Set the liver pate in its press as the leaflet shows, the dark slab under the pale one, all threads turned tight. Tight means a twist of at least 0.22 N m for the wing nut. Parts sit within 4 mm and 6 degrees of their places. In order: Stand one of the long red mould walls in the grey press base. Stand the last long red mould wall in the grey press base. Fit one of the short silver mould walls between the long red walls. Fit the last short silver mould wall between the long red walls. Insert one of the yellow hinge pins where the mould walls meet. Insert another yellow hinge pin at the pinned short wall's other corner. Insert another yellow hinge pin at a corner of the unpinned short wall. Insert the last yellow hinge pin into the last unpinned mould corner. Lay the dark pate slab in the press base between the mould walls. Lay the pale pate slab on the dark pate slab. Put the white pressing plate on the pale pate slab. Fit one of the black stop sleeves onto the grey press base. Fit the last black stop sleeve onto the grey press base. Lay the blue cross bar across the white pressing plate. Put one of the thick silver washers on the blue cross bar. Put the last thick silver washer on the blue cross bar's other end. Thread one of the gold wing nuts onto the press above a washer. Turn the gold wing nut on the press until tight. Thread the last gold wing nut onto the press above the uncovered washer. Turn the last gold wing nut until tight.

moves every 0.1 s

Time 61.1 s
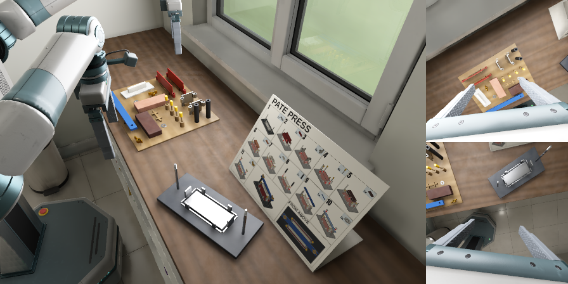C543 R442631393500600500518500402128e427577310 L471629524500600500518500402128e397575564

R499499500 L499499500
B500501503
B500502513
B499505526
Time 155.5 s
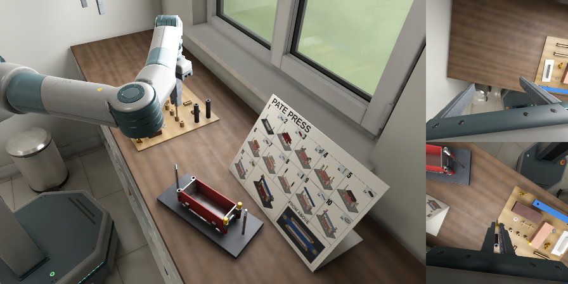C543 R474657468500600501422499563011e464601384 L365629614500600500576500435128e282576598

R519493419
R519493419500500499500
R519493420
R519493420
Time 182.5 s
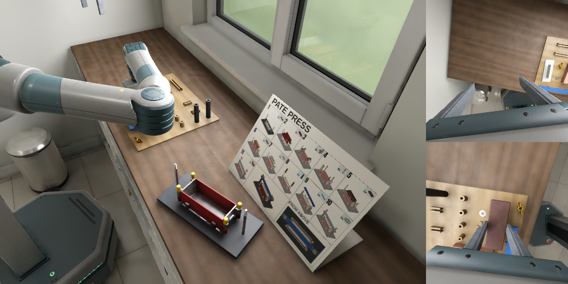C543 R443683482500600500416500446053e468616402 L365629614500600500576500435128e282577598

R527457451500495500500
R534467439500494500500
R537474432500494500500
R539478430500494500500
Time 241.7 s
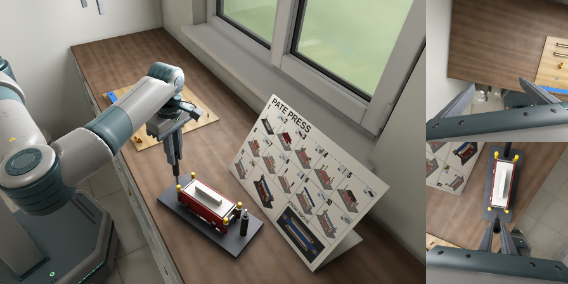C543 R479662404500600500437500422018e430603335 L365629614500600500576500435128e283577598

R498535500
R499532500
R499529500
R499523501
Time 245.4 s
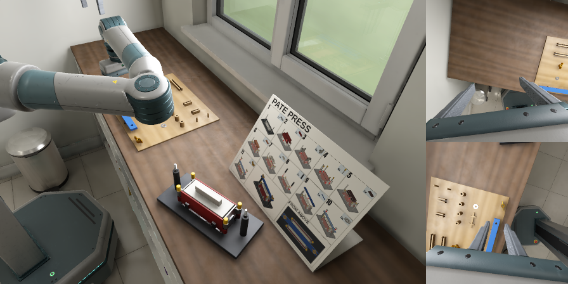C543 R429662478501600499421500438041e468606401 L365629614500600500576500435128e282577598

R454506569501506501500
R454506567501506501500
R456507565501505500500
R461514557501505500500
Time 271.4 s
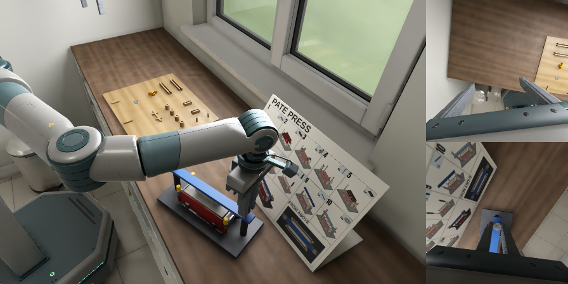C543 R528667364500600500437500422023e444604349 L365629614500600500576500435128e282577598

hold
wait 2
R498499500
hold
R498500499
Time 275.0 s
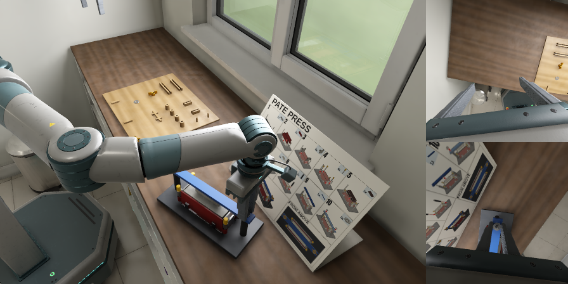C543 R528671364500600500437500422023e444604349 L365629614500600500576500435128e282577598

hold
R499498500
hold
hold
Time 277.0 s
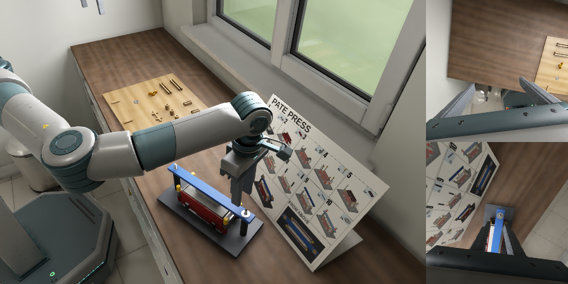C543 R524659371500600500437500422038e443603347 L365629614500600500576500435128e282577598

R458495564
R455504569
R453508571
R452510572
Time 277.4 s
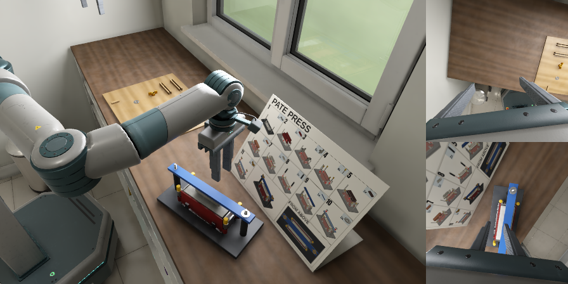C543 R513660389501600499437500422038e440602344 L365629614500600500576500435128e282577598

R451510572
R452511572
R452510572
R452511573
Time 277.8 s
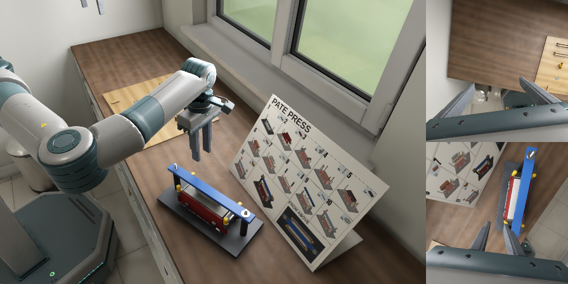C543 R496663413501600499437500422038e442602346 L365629614500600500576500435128e283577598

R452511573
R452510573
R453510572
R453510571e530509541 Le502502500
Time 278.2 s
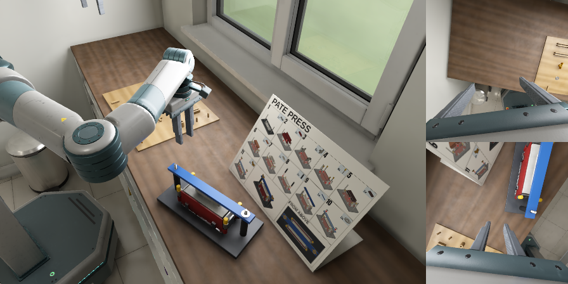C543 R482667435501600499437500422038e449605355 L365629614500600500576500435128e283577598

R453510571
R453509571
R453509572501500500500
R453509571
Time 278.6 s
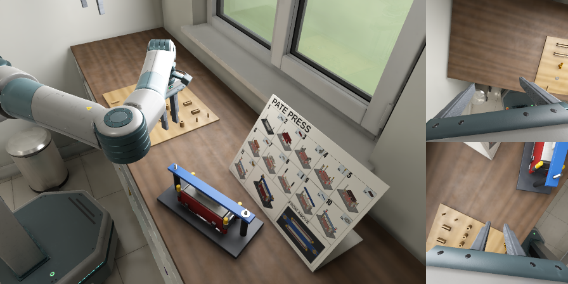C543 R467670457500600499437500422038e458607370 L365629614500600500576500435128e283577598

R453509571
R453509571
R453510571
R453510571e519512580
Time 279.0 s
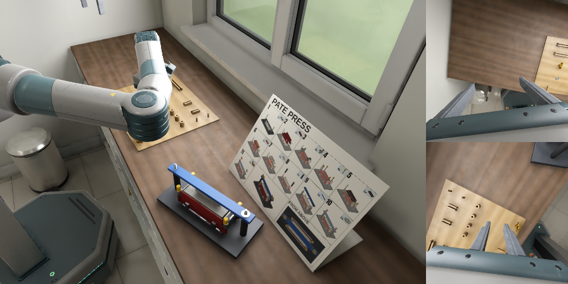C543 R453673479500600500437500422038e466611392 L365629614500600500576500435128e282577598

R453509571
R453509571
R453509571
R454509570
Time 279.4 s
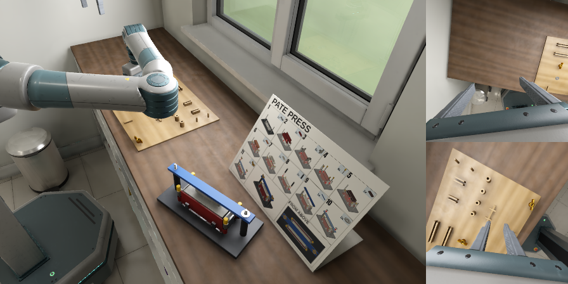C543 R438677500500600500437500422038e469615418 L365629614500600500576500435128e282577598

R454509570
R456510568
R460516560
R467522550
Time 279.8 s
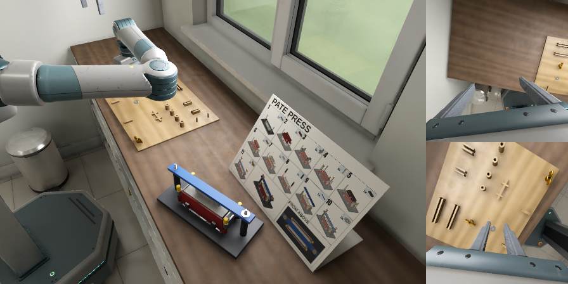C543 R425681520500600499437500422038e466619444 L365629614500600500576500435128e282577598

R477529533e487515538
R487531519e491516520
R494527508
R498521502
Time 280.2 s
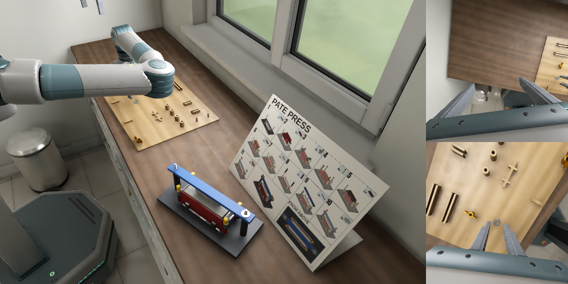C543 R420690527500600500437500422038e462623453 L365629614500600500576500435128e282577598

hold
hold
R499501499
hold
hold
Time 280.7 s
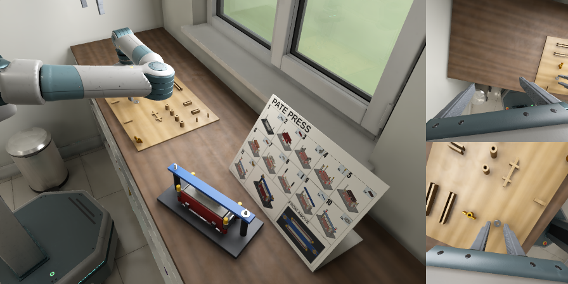C543 R420692527500600500437500422038e462625453 L365629614500600500576500435128e282577598

hold
hold
hold
R500500499
R501500498
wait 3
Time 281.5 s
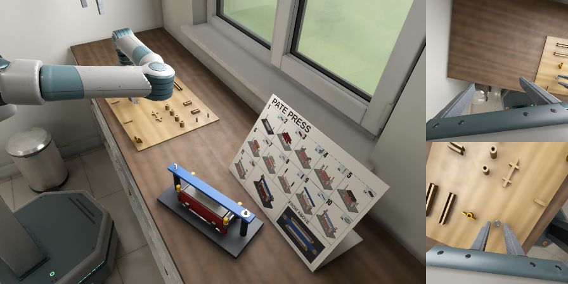C543 R421692527500600500437500422038e462625453 L365629614500600500576500435128e282577598

hold
R499503499
R499507499
R499511498
R500512499
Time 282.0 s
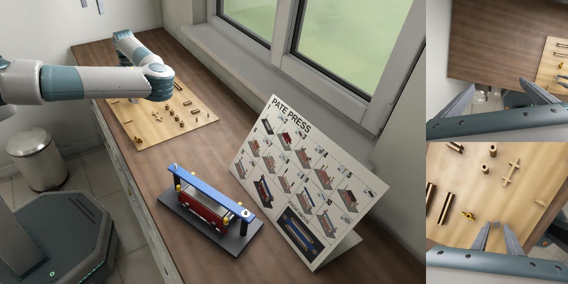C543 R421694527500600500437500422038e462626452 L365629614500600500576500435128e282577598

R500510499
R500508499
hold
hold
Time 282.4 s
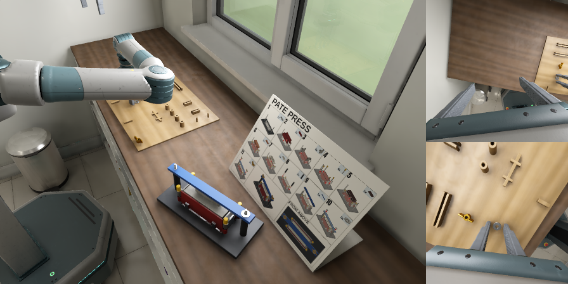C543 R421697527500600500437500422038e462628452 L365629614500600500576500435128e282577598

hold
R499499499501500500462
hold
hold
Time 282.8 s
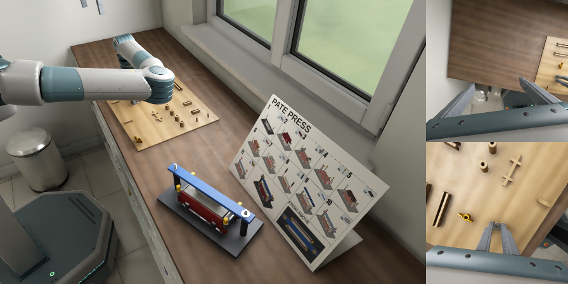C543 R421697527500600501437500422023e462628452 L365629614500600500576500435128e282577598

R500499499500500500500
hold
hold
hold
R499490499
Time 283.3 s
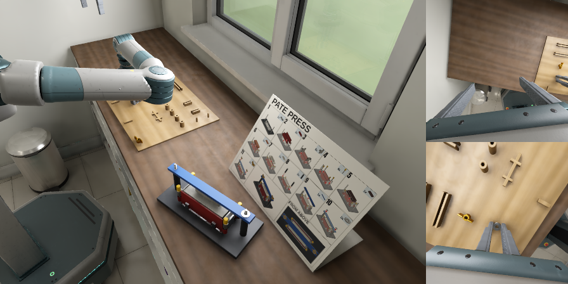C543 R421697527500600500437500422023e462628452 L365629614500600500576500435128e282577598

R500480497
R505466486
R512457472
R521458452
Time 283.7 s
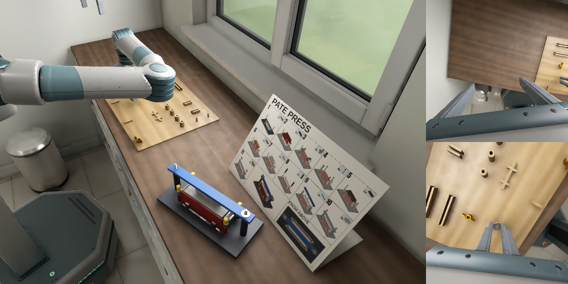C543 R422689524500600501437501422023e463624449 L365629614500600500576500435128e282577598

R527465437
R531473426
R533476423
R533478422
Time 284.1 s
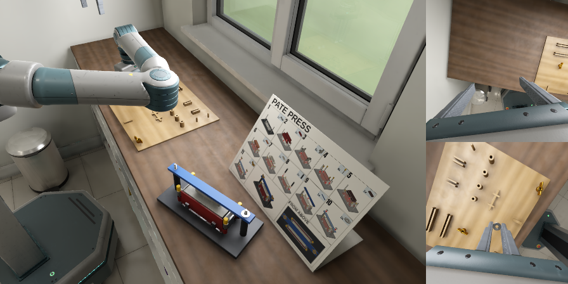C543 R432680504500600501437501422023e469618427 L365629614500600500576500435128e282577598

R533478422e498481412
R533478421e492479410
R533478421
R533478421
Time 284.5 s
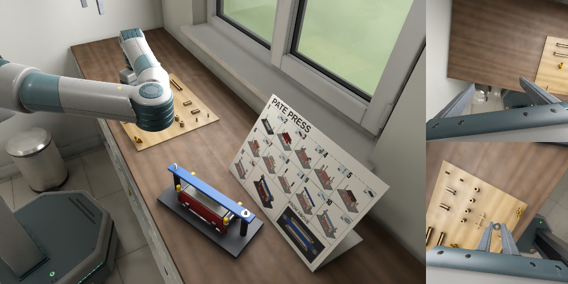C543 R443673480500600501437501422023e468612398 L365629614500600500576500435128e282577598

R533478421
R533478421
R533478422
R533478422
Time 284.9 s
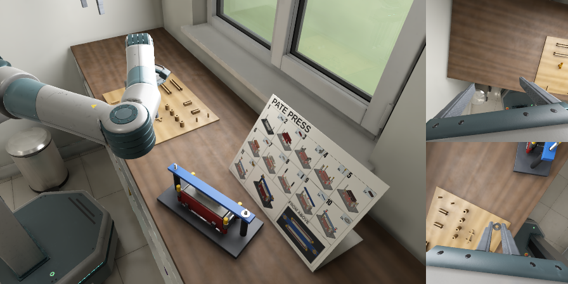C543 R453667459500600501437501422023e459608371 L365629614500600500576500435128e283577598

R533478422
R533478422
R533478422
R532478422
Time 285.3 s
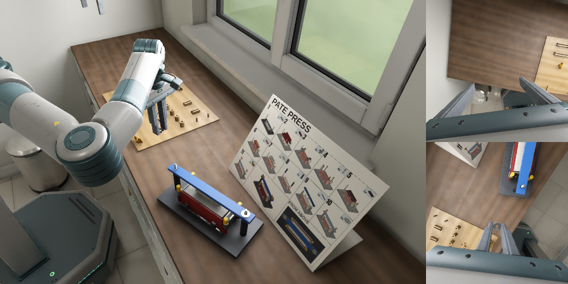C543 R465660433500600501437501422023e445604350 L365629614500600500576500435128e283577598

R532479423
R529486429
R525495438
R517509456
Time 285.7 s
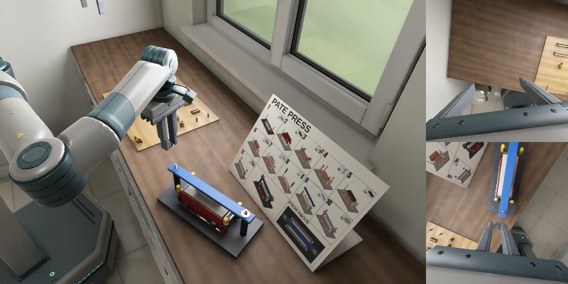C543 R474655413500600501437501422023e433602338 L365629614500600500576500435128e283578598

R510521474e488499490
R504523488e495502496
R502520495
hold
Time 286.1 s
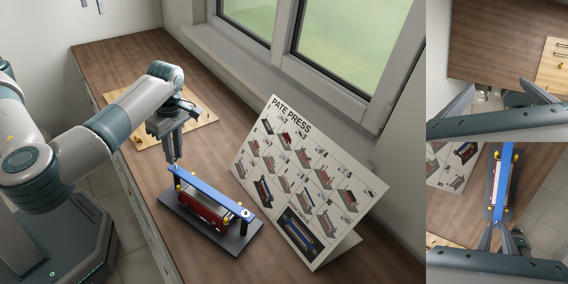C543 R478662404500600500437500422023e430601335 L365629614500600500576500435128e283577598

R499505499
hold
hold
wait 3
R498499501
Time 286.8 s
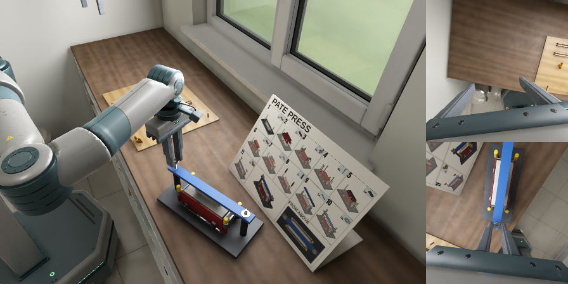C543 R479663404500600501437500422023e429602334 L365629614500600500576500435128e283577598

hold
R498498502
R498498501
hold
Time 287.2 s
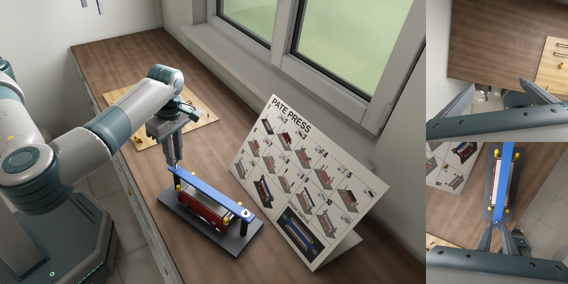C543 R478663405500600500437500422023e429602334 L365629614500600500576500435128e283577598

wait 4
R499500500
R499501499
R499503499
R499505499
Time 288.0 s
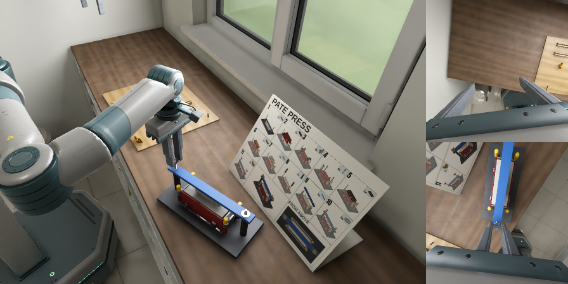C543 R478664404500600501437500422023e429602334 L365629614500600500576500435128e283577598

R499506499
R499506500
R499506500
R499507500
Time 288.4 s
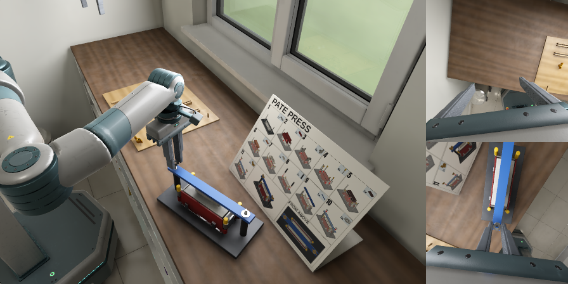C543 R479666404500600501437500422023e429601334 L365629614500600500576500435128e283577598

R499507500
R499507500
R499506500
R499506500
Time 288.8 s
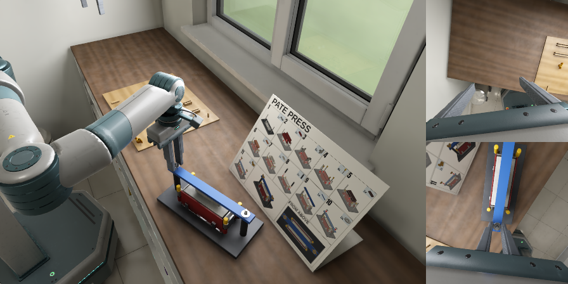C543 R479669404500600500437500422023e429601334 L365629614500600500576500435128e283577598

R499506500
R499506500
R499505500
R498503500
